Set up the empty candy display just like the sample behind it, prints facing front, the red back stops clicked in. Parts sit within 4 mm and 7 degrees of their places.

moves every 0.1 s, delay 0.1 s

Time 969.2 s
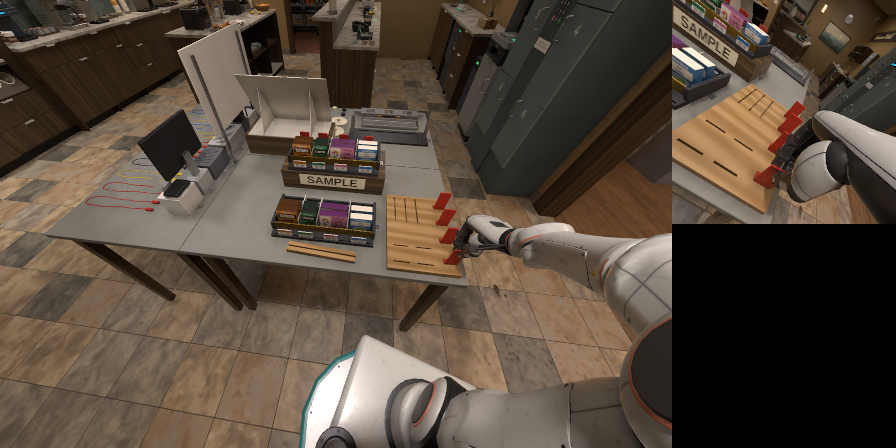C550 R599651351500600507513493599000t522554676i534575678m509576677r486558583l470558575e548530248

R495478502
R485472507
R472473513r500502499l500501499
R461478518
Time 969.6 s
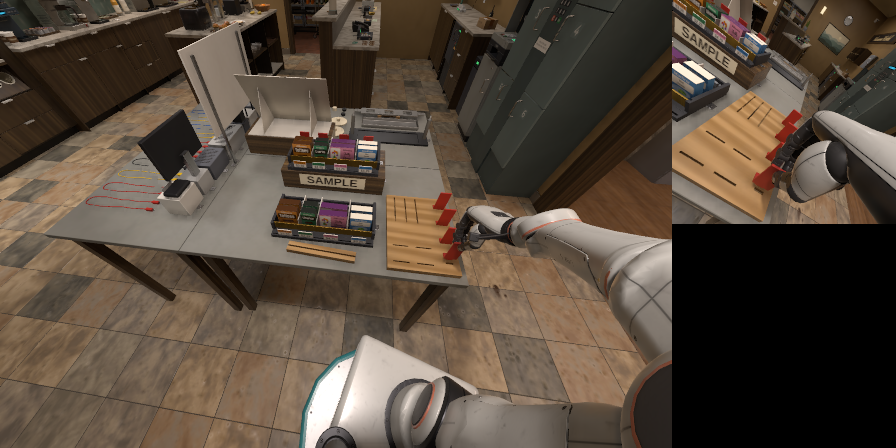C550 R593641354500600507513493599000t522554676i534575678m509576677r486559580l469559573e543529242

R455484521499500500500
R452486522r499502499
R452488522
R452488522
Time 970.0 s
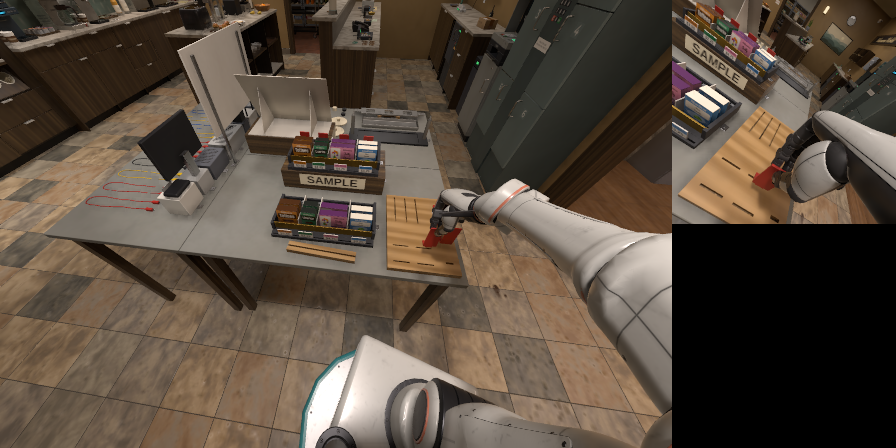C550 R573635364501600506513494599000t522554676i534575678m509576677r485561580l469560573e543530238

R452489521500501502500
R451488522
R452489521500500501500
R453490521500500501500
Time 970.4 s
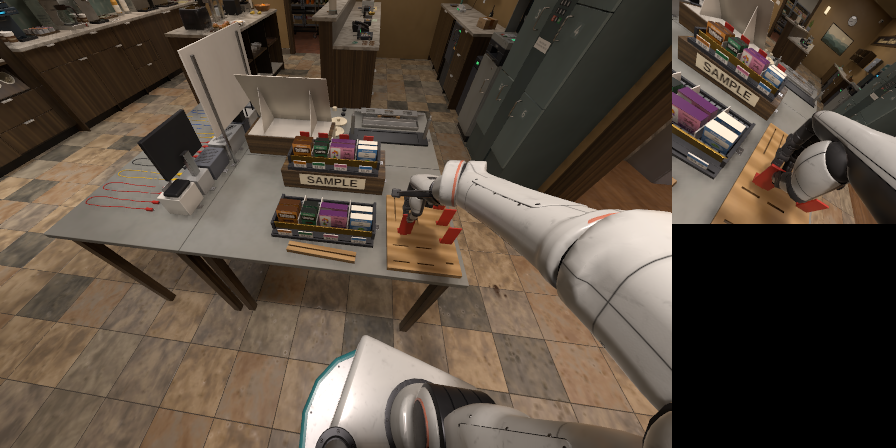C550 R552630374501600505514495599000t522554676i534575678m509576677r485561580l469560573e545529241

R453490522
R452489522
R452489521500500501500
R452489521
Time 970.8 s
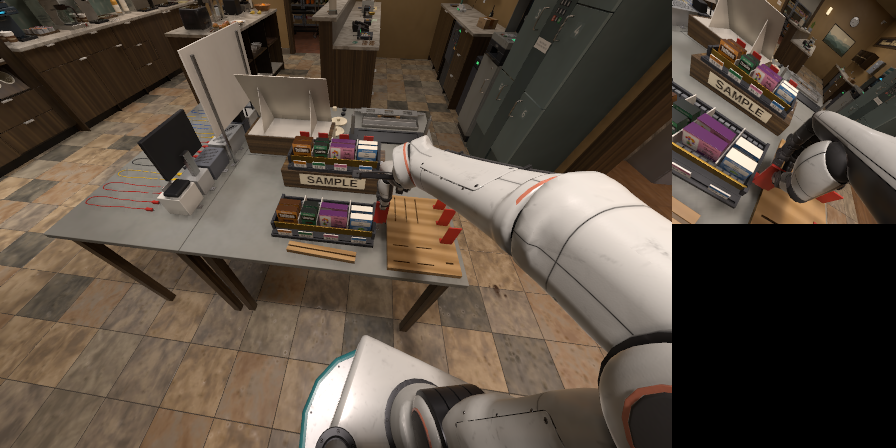C550 R531626383500600504514496599000t522554676i534575678m509576677r485561580l469560573e545530250

R453489522
R453489522500500501500
R453489521
R452489521
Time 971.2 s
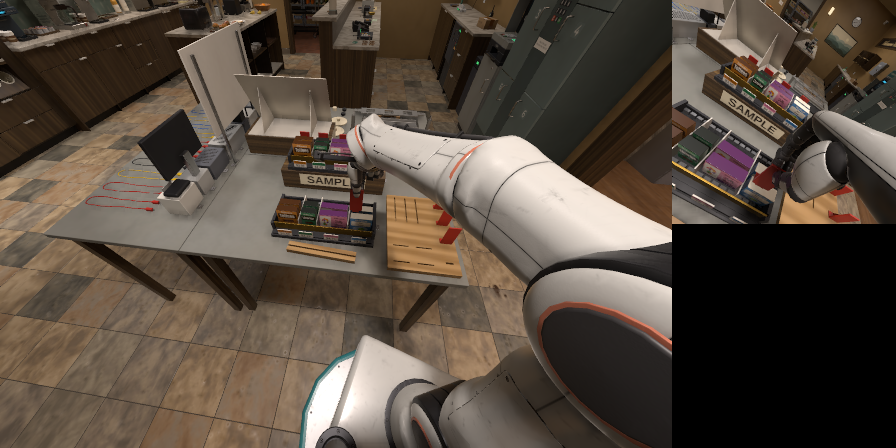C550 R510621393500600504515496599000t522554676i534575678m509576677r485561580l469560573e540531262

R453488521
R454488521500500502500
R454489521
R453489521
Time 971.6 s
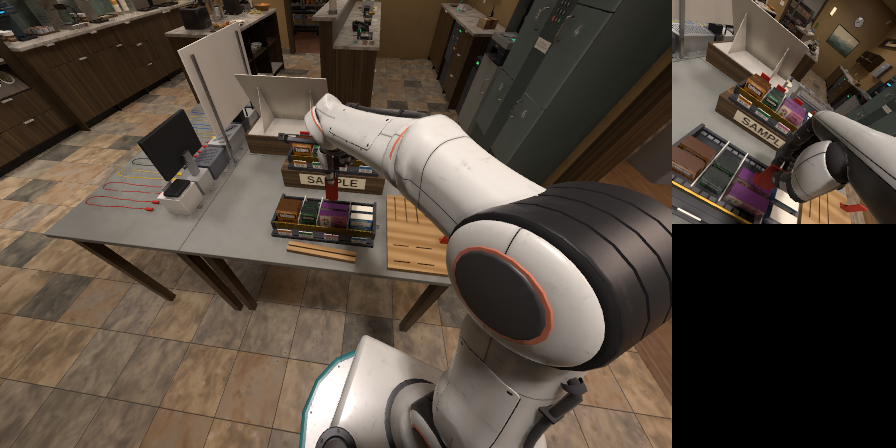C550 R489616403499600503515497599000t522554676i534575678m509576677r485561580l469560573e532536275

R452490521
R452492522
R453500521500500501500
R455510520
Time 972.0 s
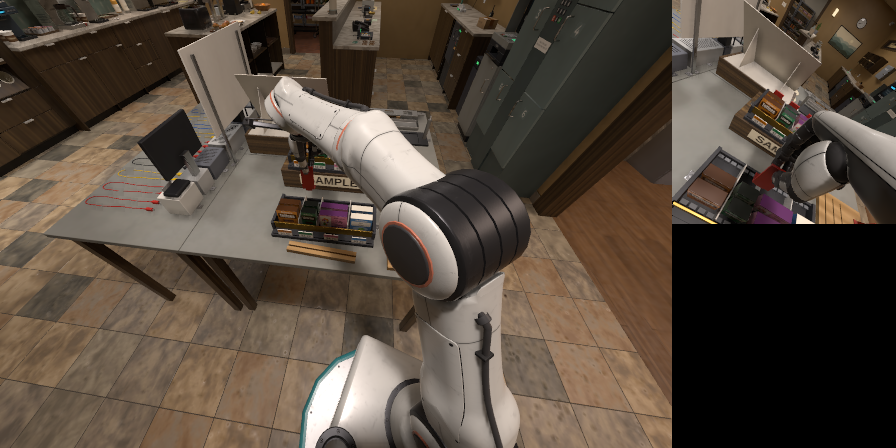C550 R468614412499600502515498599000t522554676i534575678m509576677r485561580l469560573e520545288

R461524518
R470537514
R481542508
R489541504
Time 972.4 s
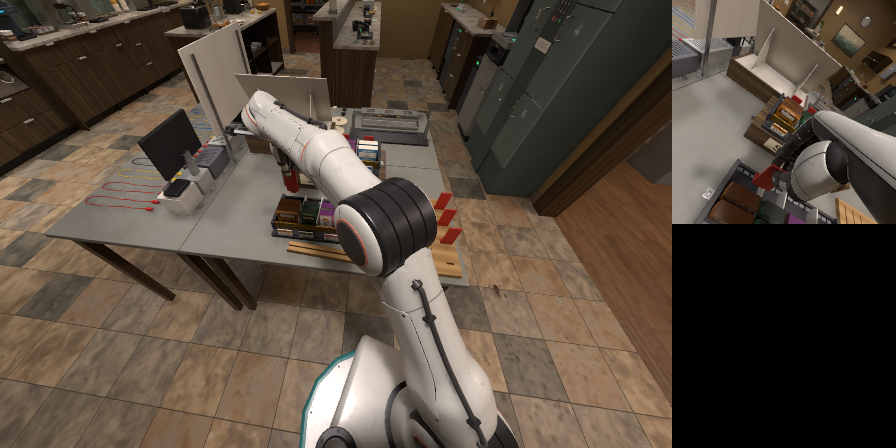C550 R454628419499600502515499599000t522554676i534575678m509576677r485561580l469560573e511556298

R495535501501500501500
R499527500
R501516499
hold
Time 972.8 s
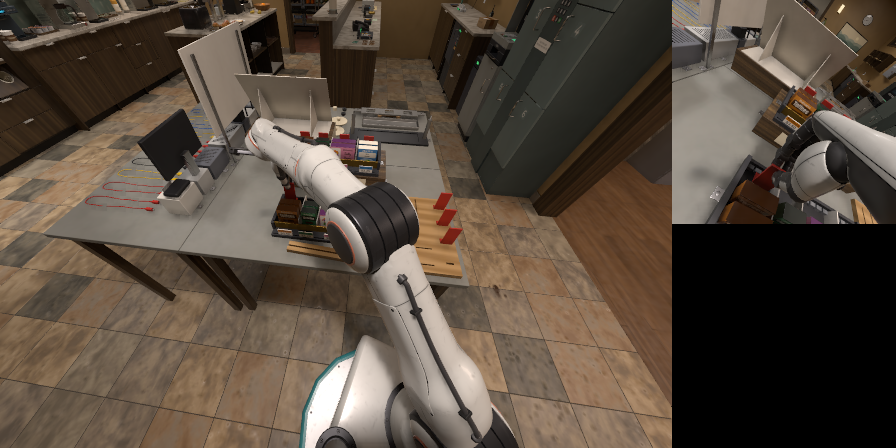C550 R453641420499600502515498599000t522554676i534575678m509576677r485561580l469560573e509559300

hold
R501498499
hold
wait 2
R502498498
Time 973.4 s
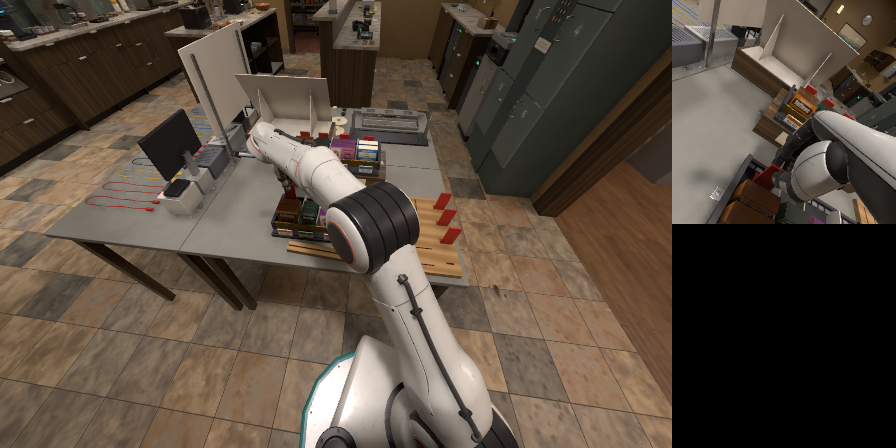C550 R453641420498600502515498599000t522554676i534575678m509576677r485561580l469560573e510559299

hold
Rt503515496i498492497
hold
hold
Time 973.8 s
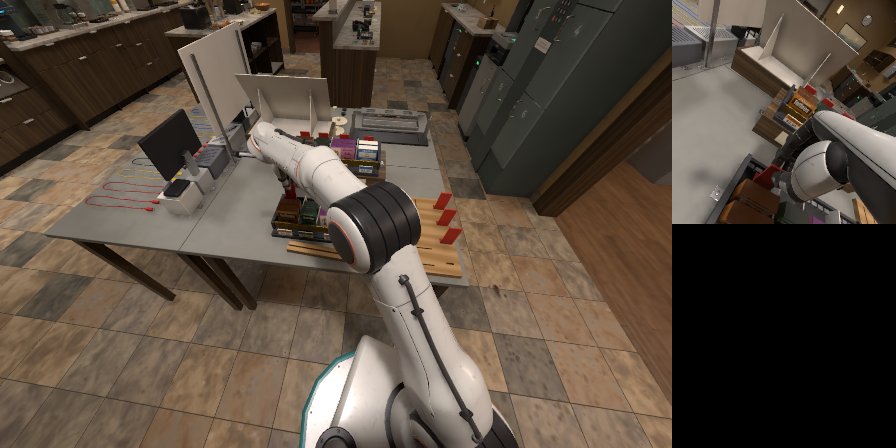C550 R453641420498600502515498599000t522554677i534575678m509576677r485561580l469560573e510558299

R500500499
R500502498
R500504497501500500500
R501504497
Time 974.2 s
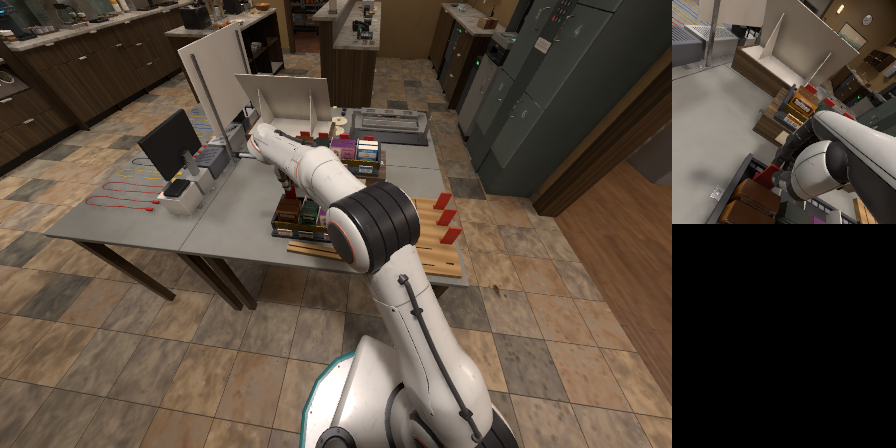C550 R453642419498600503515498599000t522554677i534575678m509576677r485561580l469560573e510558299

R501503498501500500500
R501504498
R500504497
R500504497501500500500
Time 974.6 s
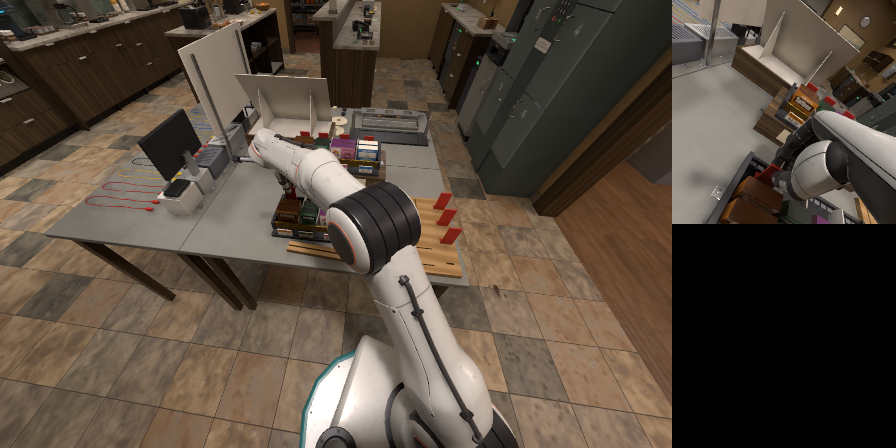C550 R453644419498600503515497599000t522554677i534575678m509576677r485561580l469560573e510558299

R500503498
R501503498
R501504498
R501504498
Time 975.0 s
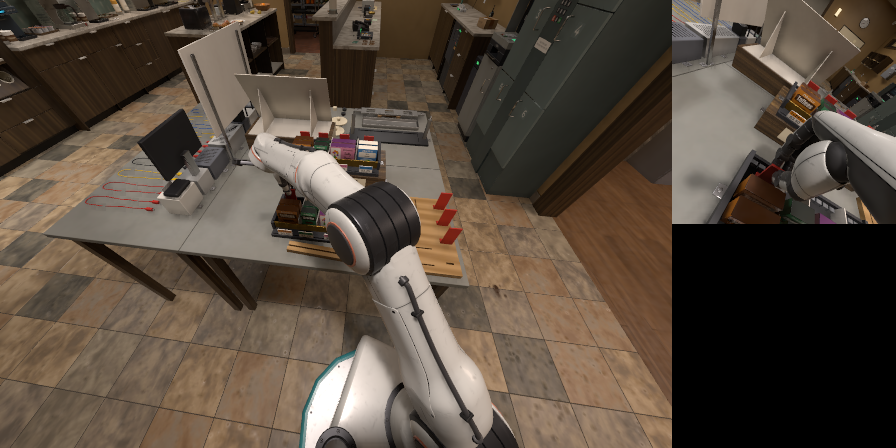C550 R453646418499600504515496599000t522554677i534575678m509576677r485561580l469560573e509558299

R500503499
R500503499
R500503499
R501503499
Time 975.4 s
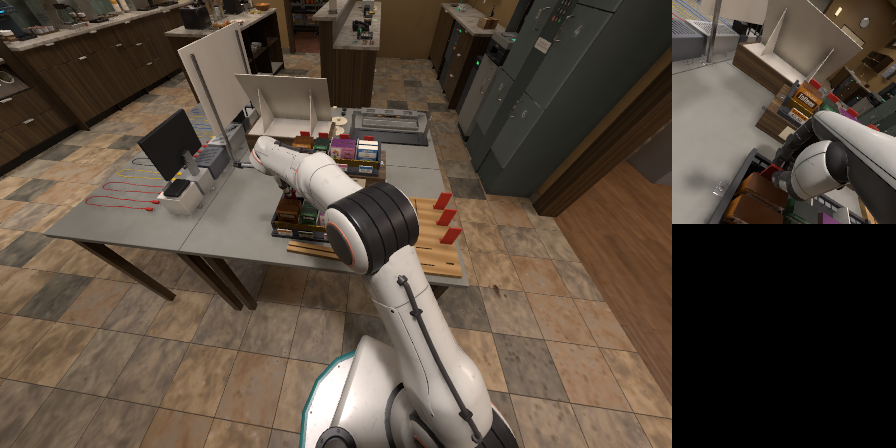C550 R453649418499600504515496599000t522554677i534575678m509576677r485561580l469560573e509558299

R501502499
R501502499
R501503498
R501503498
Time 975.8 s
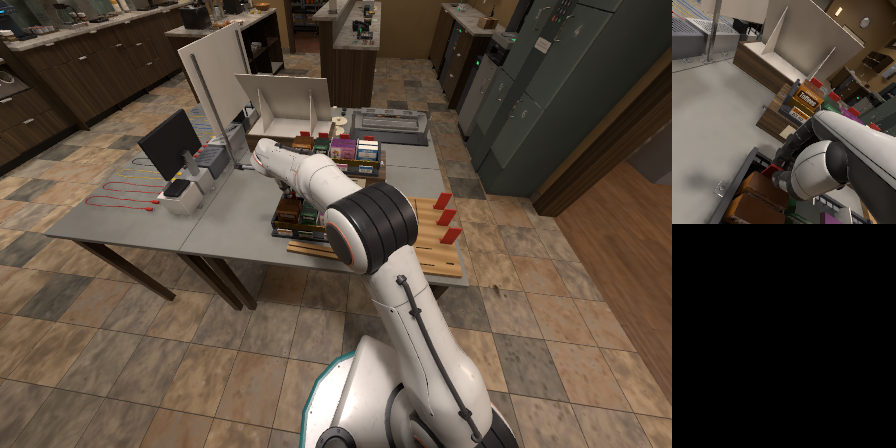C550 R453650418499600504515496599000t522554677i534575678m509576677r485561580l469560573e509559299

R500502499
hold
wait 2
Rt501508498i499496499m499497499
Rt500501500i500499500m500499500
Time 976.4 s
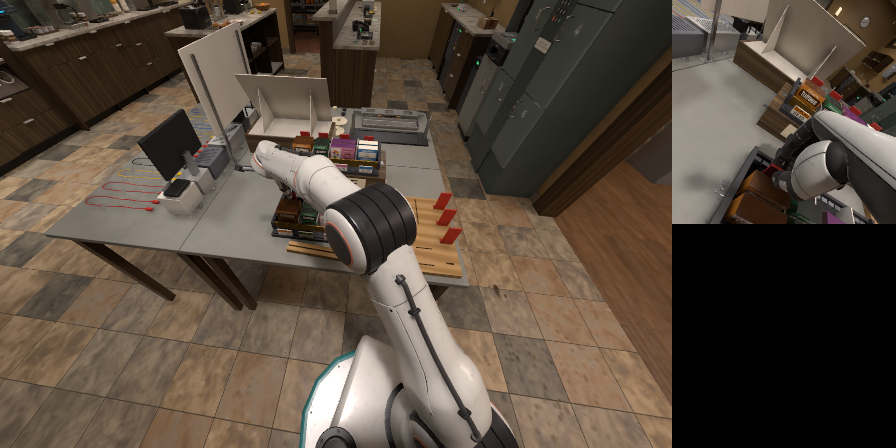C550 R453651418499600504515496599000t522554677i534575678m509576677r485561580l469560573e509559300

Rt500499500i500501500m500501500
Rt500499500i500501500m500502500
Rt500498499i500502499m500502499
Rt500498499i500503499m500503499
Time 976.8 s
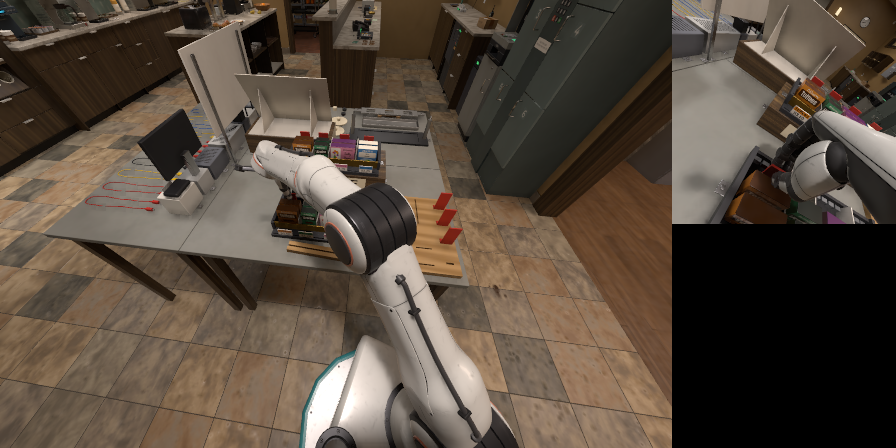C550 R453651418498600504515496599004t522552677i534577679m509578678r485561580l469560573e509559299

Rt500495500i500507500m500505500r500497504l501497503
Rt500497500i500506500r501496505l500498504
Rr500498509l501497508
Rt500501500m500501500r500499506l501499504
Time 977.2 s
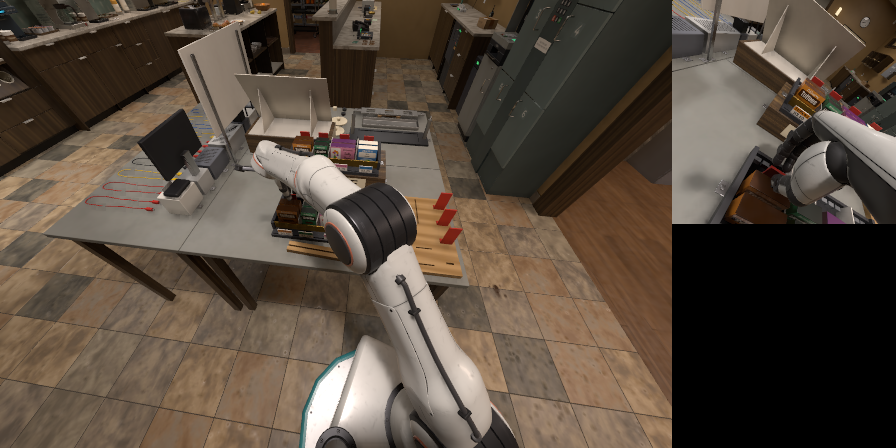C550 R453651418498600504515496599014t521548677i534583678m509583678r486557585l469557577e509559299

hold
Rr500500503l500500502
Rr500500503
Rr500500503l500500502
Rr500500503l501500502
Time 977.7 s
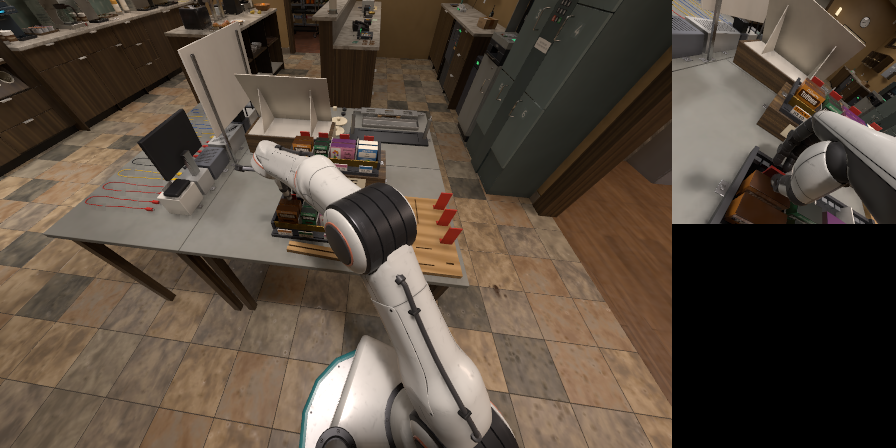C550 R453651418498600504515496599013t521549677i534584678m509583678r486557591l469556582e509559299

R501495499l501500502
R501489499
R502485501l501499502
R504485506498500500500
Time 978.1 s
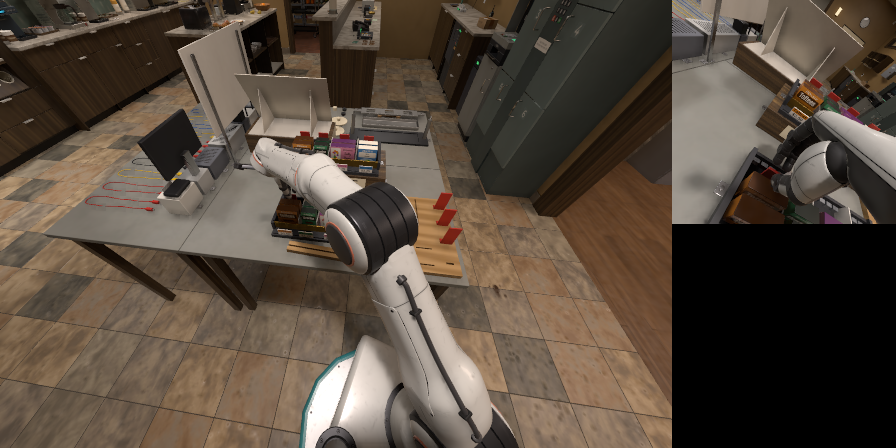C550 R453648419498600504515496599013t521549677i534584678m509583678r486557593l470556584e509558299

R505491510497499499500
R505499510497499499500
R503505506498499499500
R502504503
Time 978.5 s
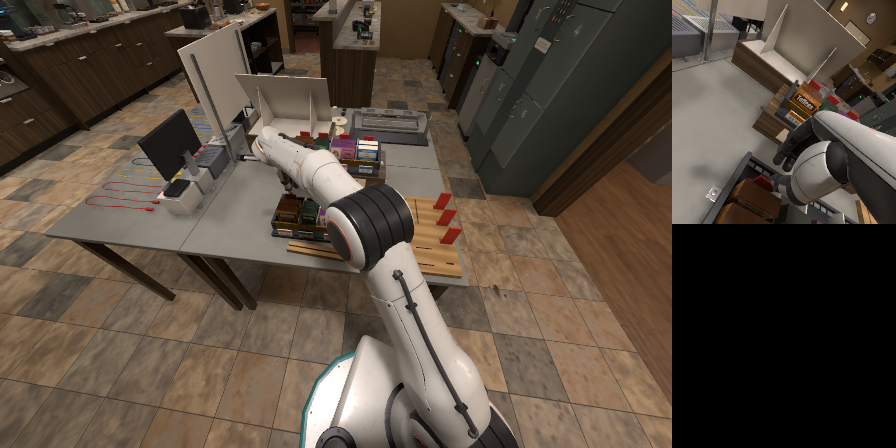C550 R455647422500600500514500599013t521549677i534584678m509583678r486557594l470555585e509562303

R501505500
R501507499
R501509499
R501512499
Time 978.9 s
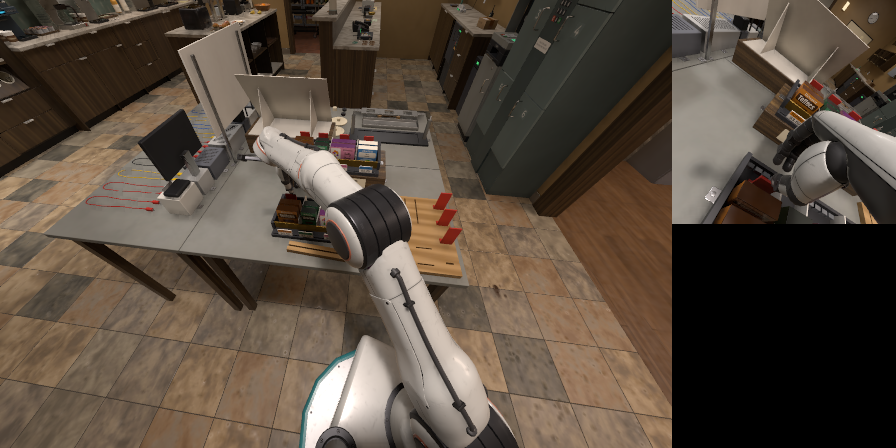C550 R454647423499600500514500599012t521550676i534584678m509583678r486557594l470555585e509563304

R502513498
R502512498
Rt501498501
hold
hold
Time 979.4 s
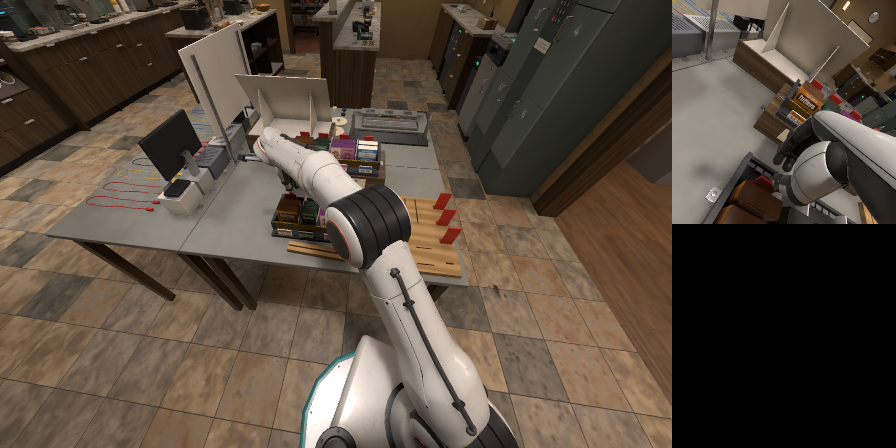C550 R454647423499600500514500599012t521550676i534584678m509583678r486557594l470555585e509563304

R502503499t501495501i500503500m500503500
R504494498t501494501
R517485494i500502500
R533479488t500498500
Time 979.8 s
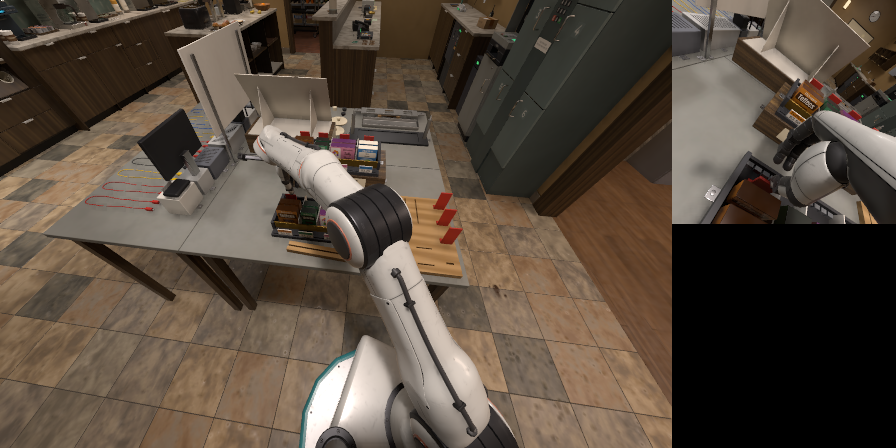C550 R457645422500600499514501599020t522545677i534586678m509586678r486557594l470555585e511560302

R546482483t500501500
R551491481501500500500
R553496481t500502499
R554498481
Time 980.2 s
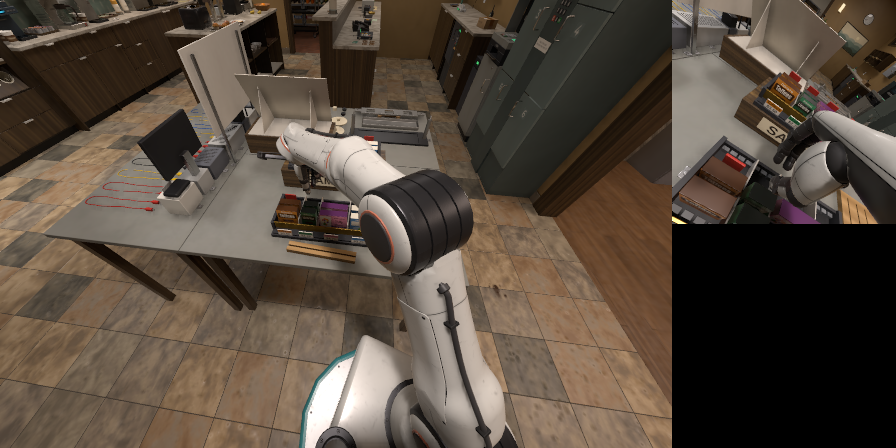C550 R478640415500600502514498599019t522546677i534586678m509586678r486557594l470555585e523546291

R553498482t500501500
R553499481
R554499481500500499500
R553499481
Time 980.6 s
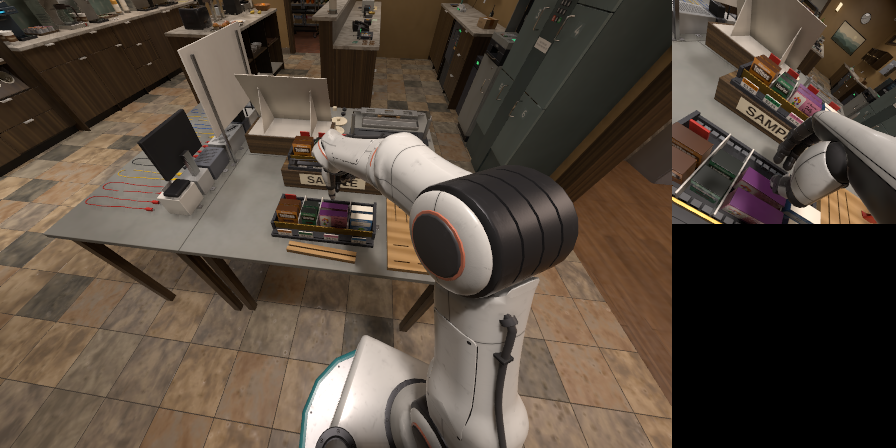C550 R501640407500600502513498599018t522547677i534586678m509586678r486557594l470555585e533538282

R554498481
R553498481500501500500
R553499481
R553499481500500499500
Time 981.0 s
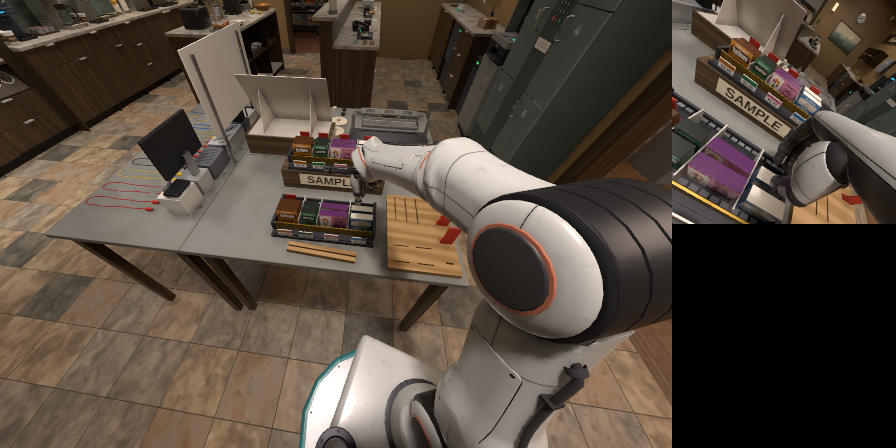C550 R524640399500600503514497599018t522547677i534586678m509586678r486557594l470555585e541534272

R553499482500500499500
R554499481
R554499481
R554498481501500499500
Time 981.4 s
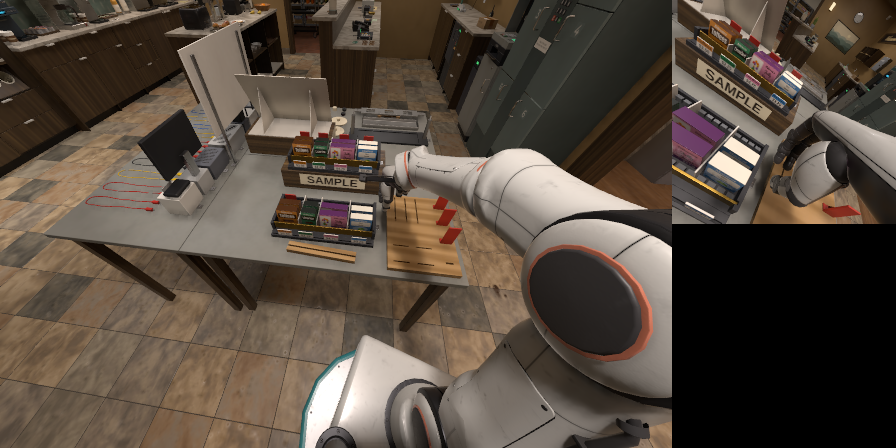C550 R547640391500600503514497599018t522547677i534586678m509586678r486557594l470555585e546531263

R553499482
R553499481
R553499481
R554499481
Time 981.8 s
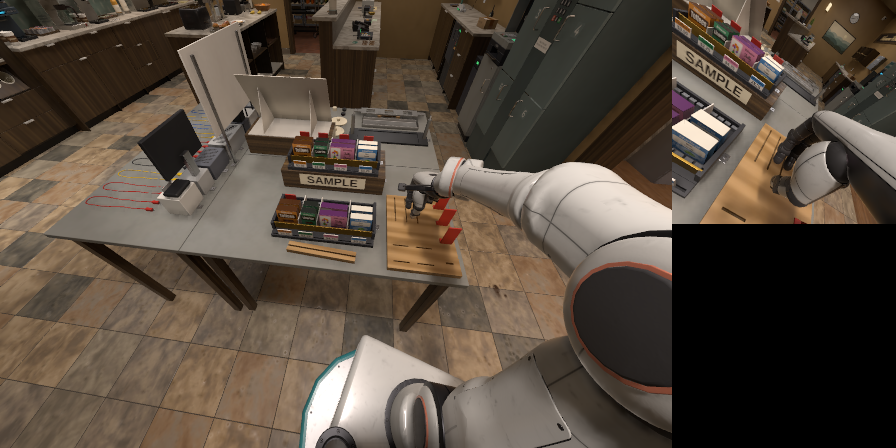C550 R570640384500600505514495599018t522547677i534586678m509586678r486557594l470555585e549531258

R553500482500500500500
R552502482
R549503483500500499500
R542505485
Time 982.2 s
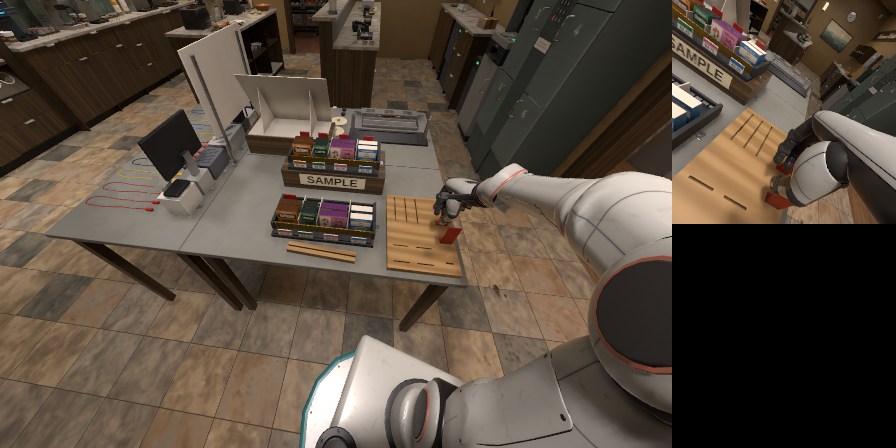C550 R593641376500600505513495599018t522547677i534586678m509586678r486557594l470555585e552531258

R530507489
R520508492500501499500
R510506496
R503502498500500499500
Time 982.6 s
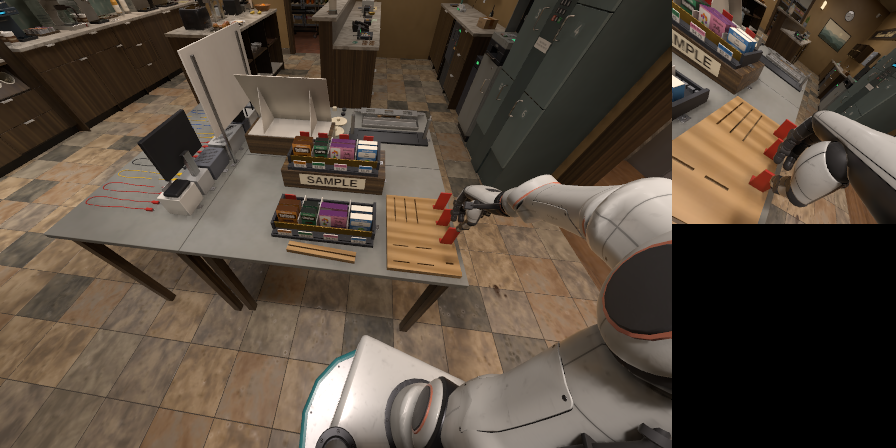C550 R602644373500600505514495599018t522547677i534586678m509586678r486557594l470555585e555531260

hold
R499499499
hold
hold
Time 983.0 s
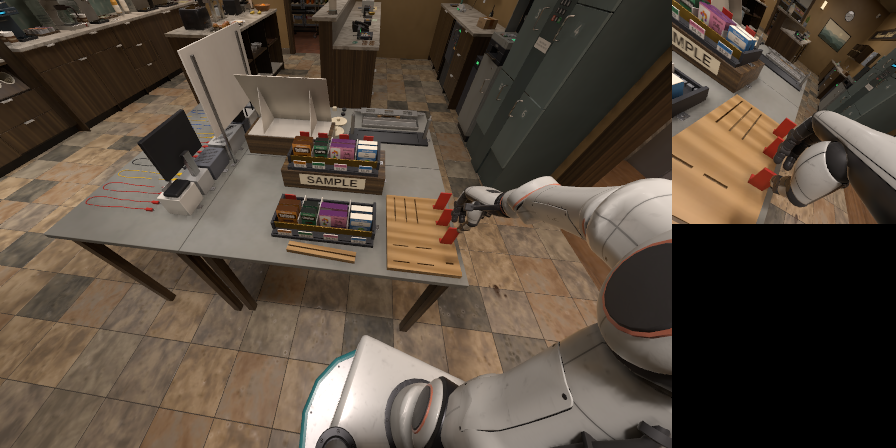C550 R602644373501600505514495599018t522547677i534586678m509586678r486557594l470555585e555531260

R499499500
hold
hold
hold
R500504500501499500500
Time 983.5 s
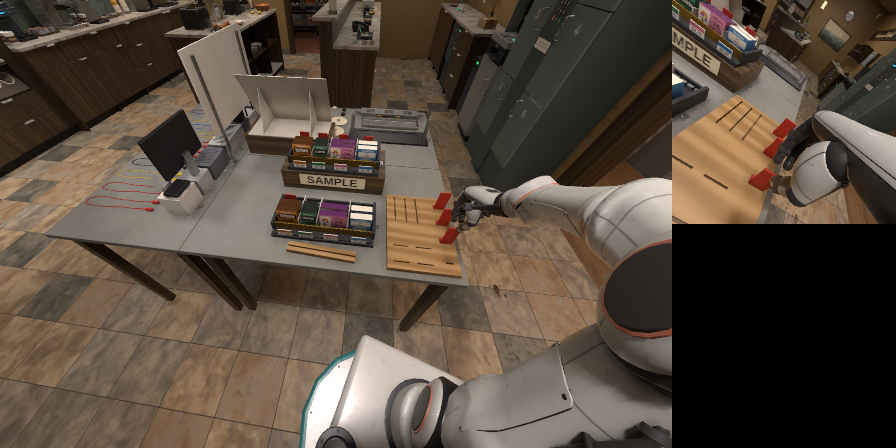C550 R602644373501600505514495599018t522547677i534586678m509586678r486557594l470555585e555531260

R500510500
R501515500501500500500
R501515500
R500513499
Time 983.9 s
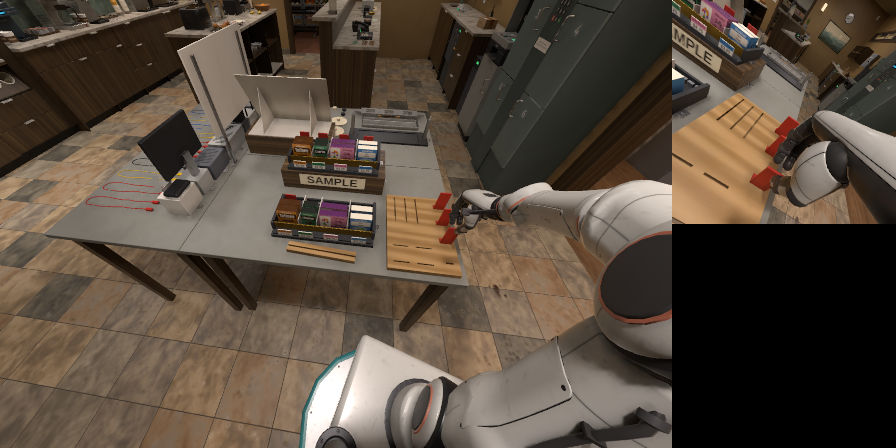C550 R602650374501600506513494599018t522547677i534586678m509586678r486557594l470555585e557532263

R500509499
hold
R500501499
hold
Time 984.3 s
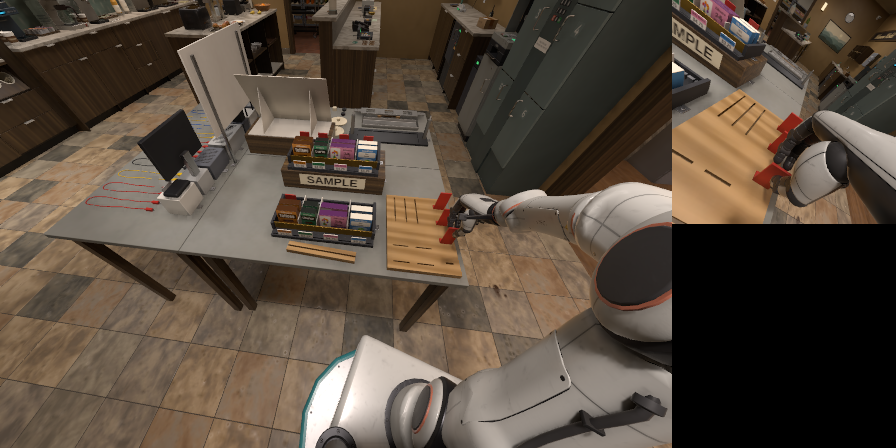C550 R602652374501600506513494599018t522547677i534586678m509586678r486557594l470555585e557532264

hold
Rt500503500i500498500m500497500
Rt500506500i500496500m500495500
Ri500496500
Rt499505500i500495500m500495500
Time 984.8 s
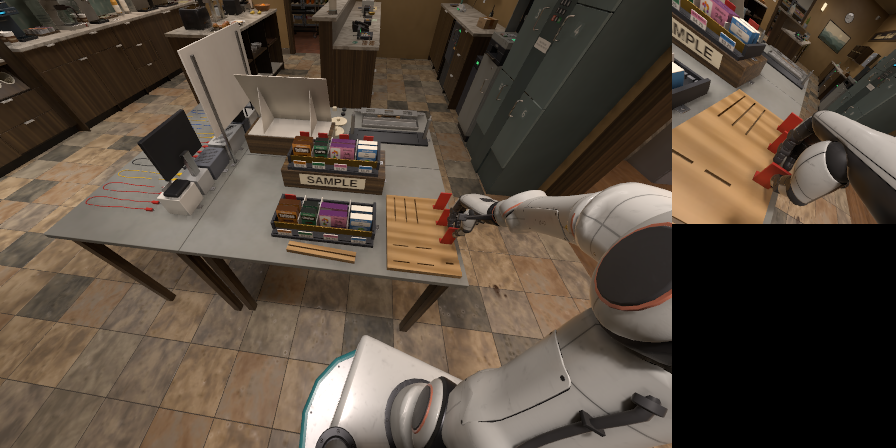C550 R602652374501600507513493599011t522551677i534584678m509583678r486557594l470555585e557532264

Rt499505500i500495500m500495500
Rt500505500i500495500m500495500
R500499499t500505500i500495500m500495500
Rt500504498i499499499m499498499
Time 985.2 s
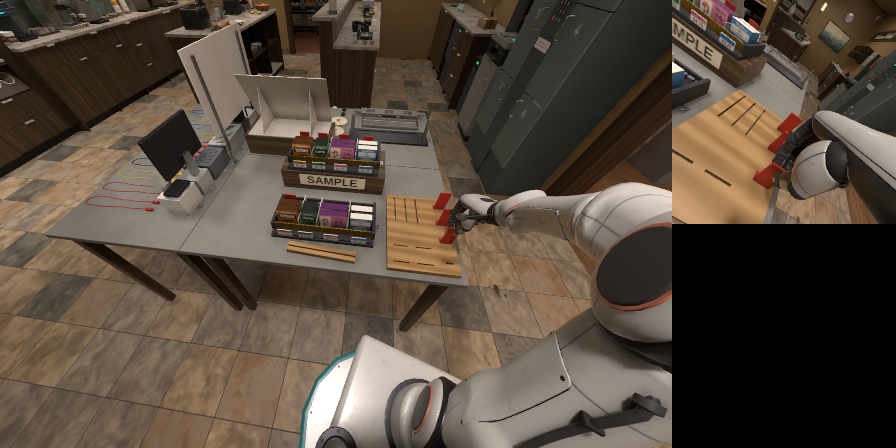C550 R602652374501600507513493599002t521555678i534579678m509578678r486557594l470555585e557532264

Rt501510496i499497498m499496497r500500497l500501497
Rt502515494i498495497m499494496r500500496l501500496
Rt502516495i498493498r500500496l501501496
Rr500500496l501501496
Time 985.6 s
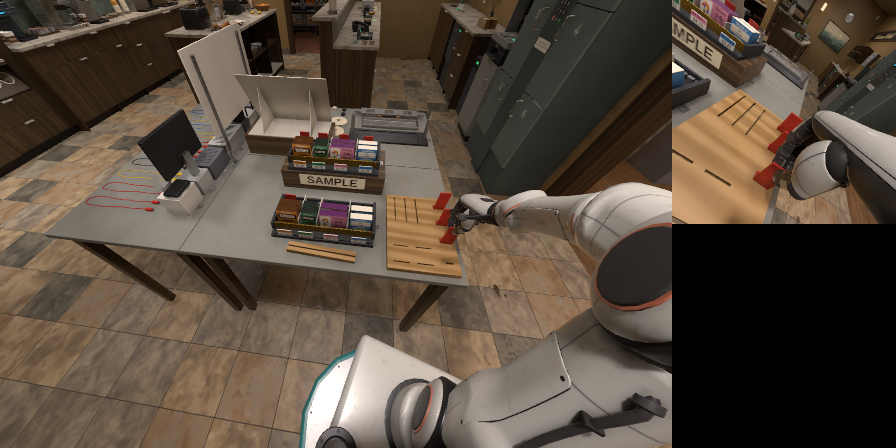C550 R602652374501600507513493599000t521556676i534578678m509577678r486557591l470556582e557532264

Rr500500496l501501496
Rm500493497r500501496
Ri499493497r500501496l500501497
R500498499t501514495r500501496l500501497
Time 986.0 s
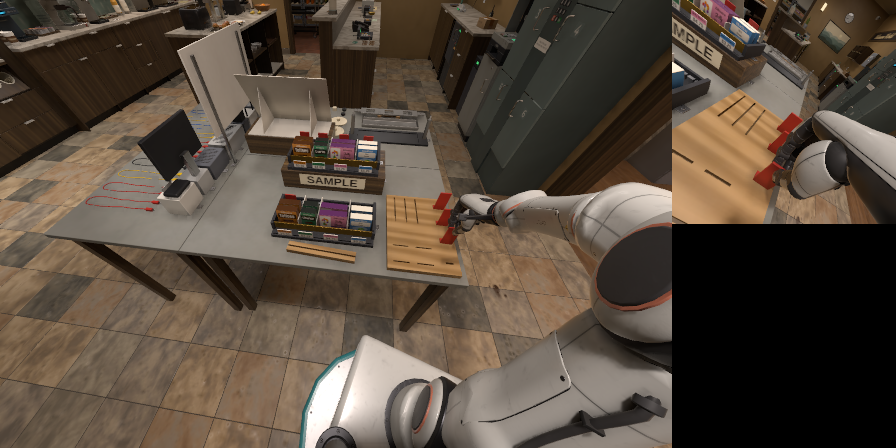C550 R602652374501600507513493599000t521557677i533578678m509577678r486558586l471557577e557532264

R500490499
R499481500r499501496l500501497
R492470502
R482465505
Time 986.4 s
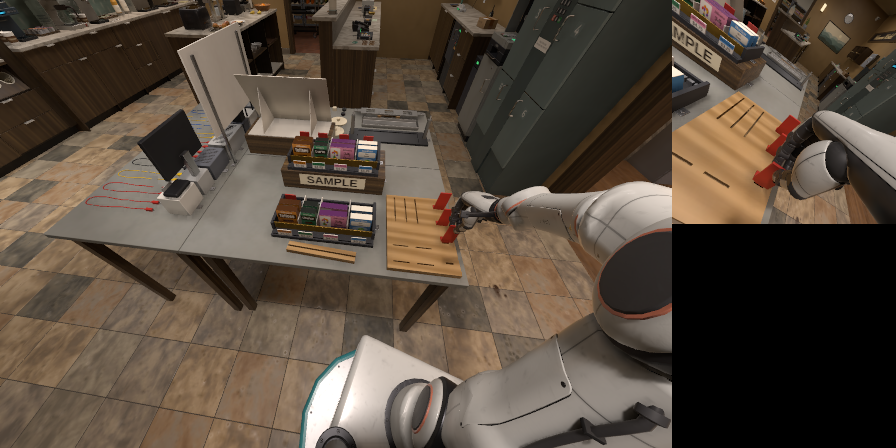C550 R602647374501600507513493599000t521556676i533578678m509578678r486558581l470558574e555531260

R468468509r500502499l500501499
R457476513500499500500
R451484516
R449488517
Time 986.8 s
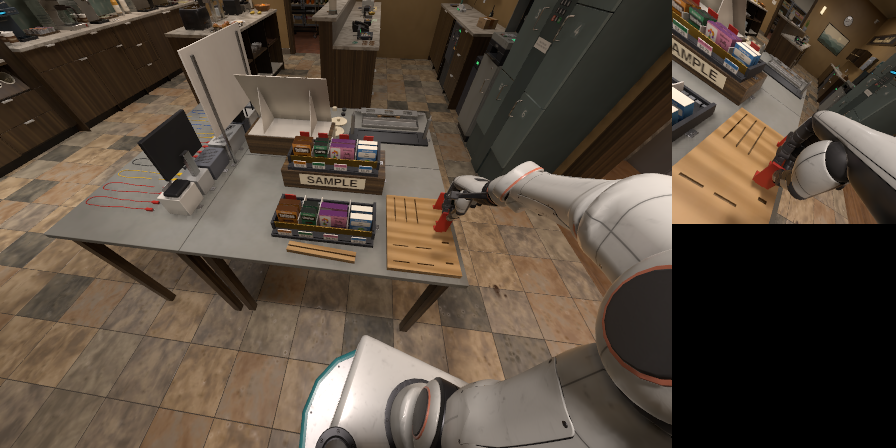C550 R587635379501600507513493599000t521556676i533578678m509578678r486560580l469560572e549530255

R449491516
R448492516
R448493516
R448493516500499501500
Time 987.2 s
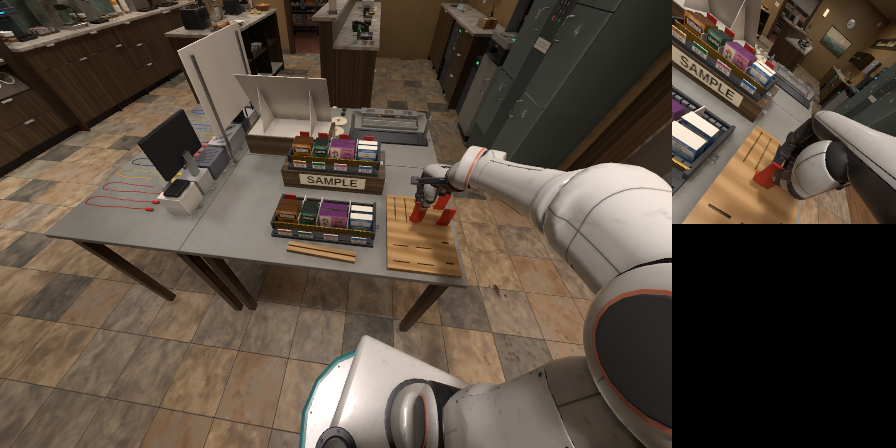C550 R565631386502600507513493599000t521556676i533578678m509578678r486560580l469560572e547530255

R448493516
R449493516
R449493516
R448493517
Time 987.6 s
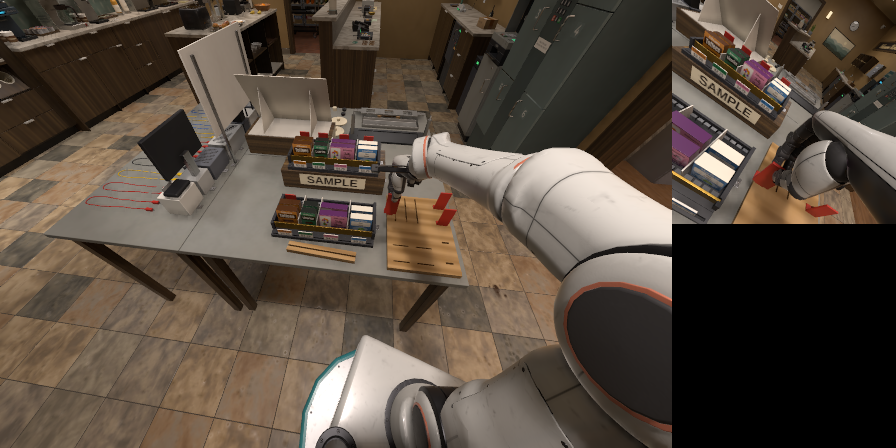C550 R542628394501600506512494599000t521556676i533578678m509578678r486560580l469560572e545531260

R448493516
R449493516
R449493516
R449493516500499500500
